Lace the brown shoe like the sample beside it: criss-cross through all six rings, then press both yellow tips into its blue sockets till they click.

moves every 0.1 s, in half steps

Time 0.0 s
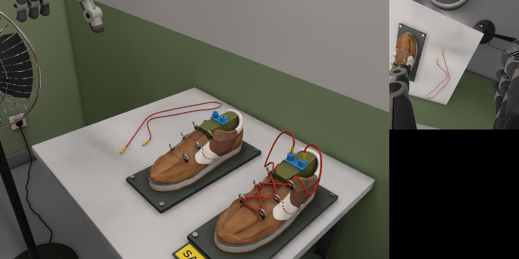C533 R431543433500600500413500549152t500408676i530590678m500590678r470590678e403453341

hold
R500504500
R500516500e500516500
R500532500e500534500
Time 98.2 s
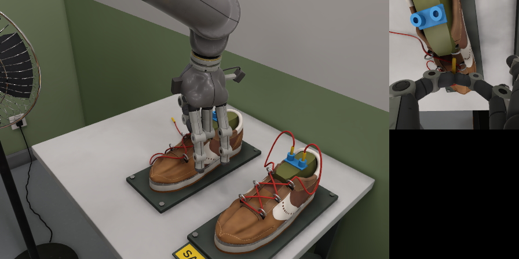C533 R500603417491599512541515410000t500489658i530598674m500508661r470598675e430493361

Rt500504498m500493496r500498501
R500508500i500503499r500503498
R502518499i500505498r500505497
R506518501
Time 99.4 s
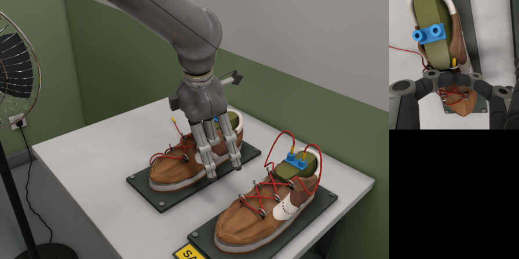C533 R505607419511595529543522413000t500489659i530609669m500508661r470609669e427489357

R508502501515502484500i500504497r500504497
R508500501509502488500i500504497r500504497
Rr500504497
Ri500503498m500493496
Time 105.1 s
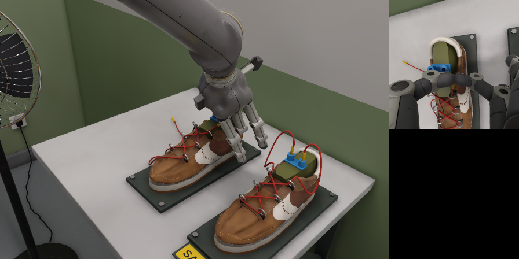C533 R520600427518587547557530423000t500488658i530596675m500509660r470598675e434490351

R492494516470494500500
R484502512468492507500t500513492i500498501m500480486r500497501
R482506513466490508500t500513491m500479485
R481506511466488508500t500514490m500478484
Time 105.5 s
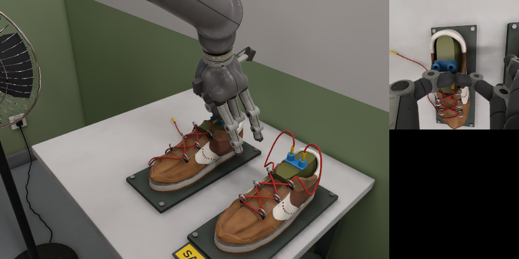C533 R516600429511596526561514422000t500488658i530594676m500509660r470595676e431494362

R483504510467488509500r500499500
R484506509469490508500t500514491
R487508510473492507500
R490512510482496506500
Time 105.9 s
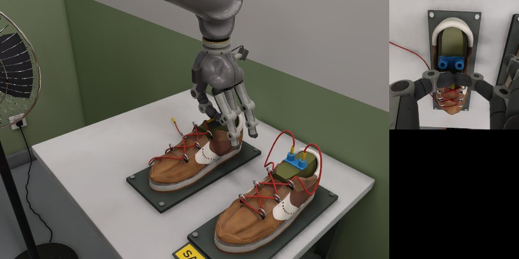C533 R513601431505600506566501425000t500488658i530594677m500509660r470594676e432501372

R496516505492498503500t500512492m500480486
R498514501497498502500t500509494i500498501m500484490r500498501
R500506500t500506496i500497501m500490494r500497501
R500502500500500500500i500499500r500498501
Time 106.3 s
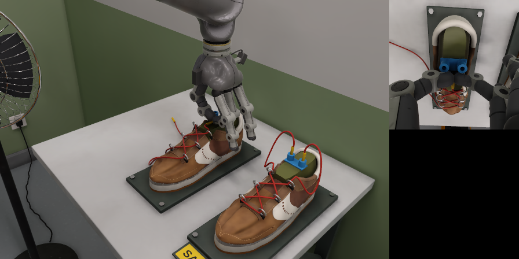C533 R513604431503600503566500425000t500488658i530592677m500509660r470592677e434504374

Rr500501500
R500500500i500502499
Rt500503498i500501500m500495497r500501500
Rt500501500i500499501m500499500r500498500
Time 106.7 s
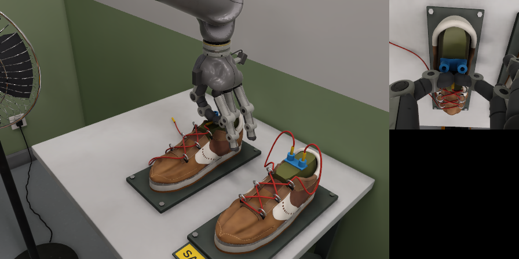C533 R513604431504600503566500425000t500488658i530593677m500509660r470594677e434504374

Rt500498500m500501500
Rt500497500m500503500
Rt500495500i500499500m500504500
Rt500494500i500512494m500507500r500512495
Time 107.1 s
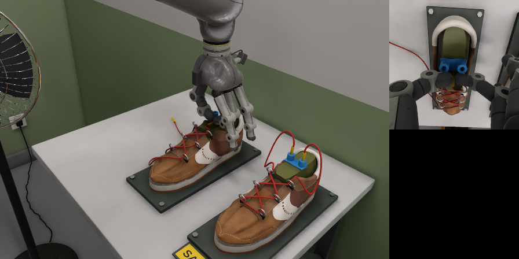C533 R513604431504600503566500425004t500485658i530591678m500512660r470592677e434504374

Ri500522488r500521489
Ri500524487r500523487
Ri500519488r500519487
Ri500513490r500514490
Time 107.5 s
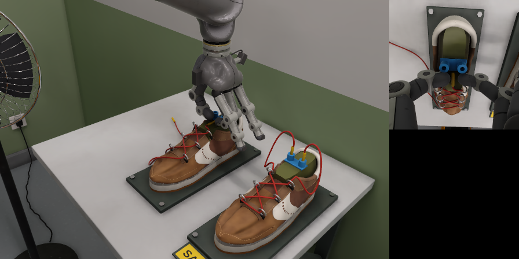C533 R513604431504600503566500425012t500481658i530618663m500516660r470616663e434504374

R495498496
R487494490i500505496r500506496
R484492485i500505496
R482490483r500501499
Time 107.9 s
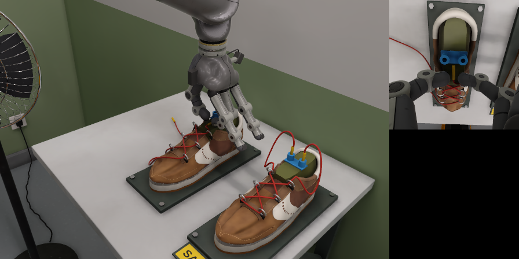C533 R510603429504600503566500425012t500481658i530623658m500517660r470624658e432502373

R488494487
Rr500502498
Ri500502498
hold
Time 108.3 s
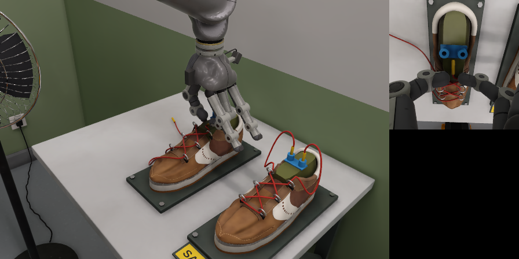C533 R509602428504600503566500425013t500481658i530623659m500517660r470622659e430500371

R498500501
hold
Ri500503497r500504497
hold
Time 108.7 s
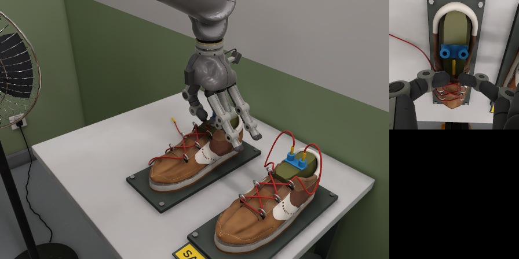C533 R509602428504600503566500425013t500481658i530623659m500517660r470623658e430500371

Rr500502498
hold
hold
R502504503497496502500
R505508504493492508500
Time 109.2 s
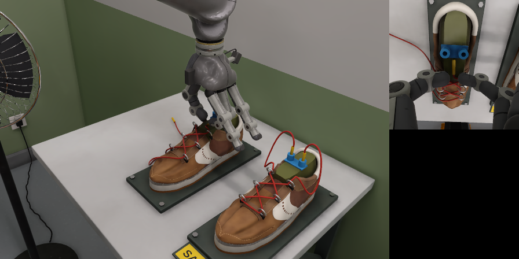C533 R509602428503600502567500426013t500481658i530622659m500517660r470625657e431501372

R505512504495492506500
R504510499
hold
R500500500
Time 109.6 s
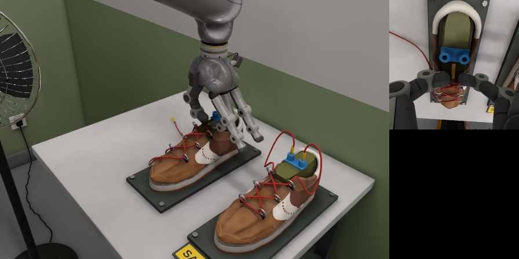C533 R509604428500600500570500428013t500481658i530622659m500517660r470625657e433503374

Rt500504500i500502498m500496500
Rt500505500m500495500
Rm500495500
Rt500504500i500503497m500495500
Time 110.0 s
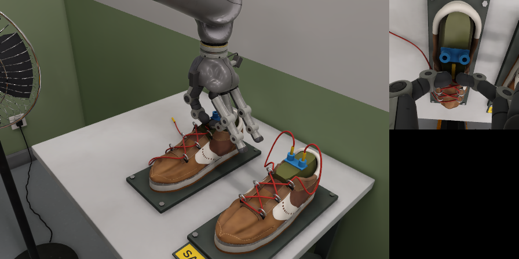C533 R509604428500600500570500428005t500485658i530621660m500513660r470625657e433503374

R500502500t500504500m500495500
Rt500504500m500495500
Rt500504500
Rt500502498i500503497m500495497r500499501
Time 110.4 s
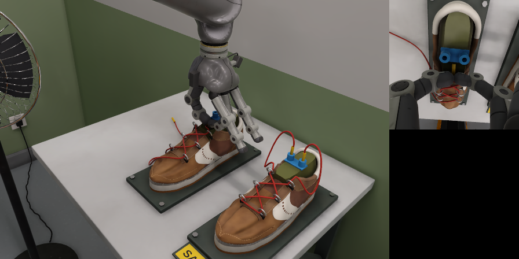C533 R509604428500600500570500428000t500488658i530621660m500509661r470625657e433503374

Ri500502499r500496503
Rt500503498i500501499m500493496r500495504
Rm500494497r500495504
Ri500498501r500496503
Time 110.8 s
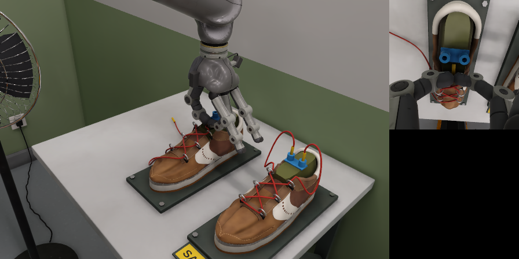C533 R509605428500600500570500428000t500487658i530622660m500509660r470620661e433503374

Ri500496503
R499494498504506495500
R499482498509514488500
R502468496512522483500
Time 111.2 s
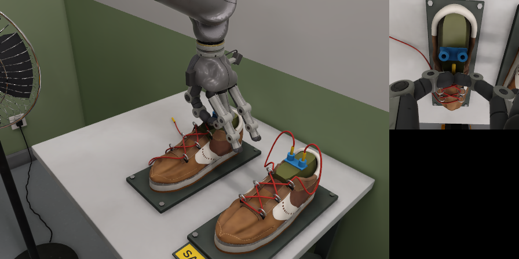C533 R510602428506600504564500423000t500487658i530618663m500509660r470618662e431501372

R508464494514526482500
R523464491513528480500
R538460484510532480500i500498501m500493496r500498502
R549454479507536480500
